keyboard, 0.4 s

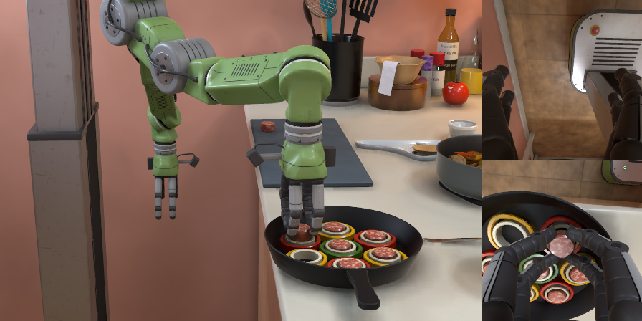R 100 501 1184, 0 100 0, -13 0 99, 11, tips 19 -13 146, 18 13 146, -18 12 146, -18 -12 146. L -201 777 1986, 0 100 0, 4 0 -100, 126, tips 18 74 147, 18 -74 147, -18 -74 147, -18 74 147. Base. Camera 1455, 0 31 95, 100 0 0

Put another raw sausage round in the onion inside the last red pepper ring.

R> f3 x2 thumb 0 -2 1 index -1 4 1 middle -1 4 1 ring -1 -3 1
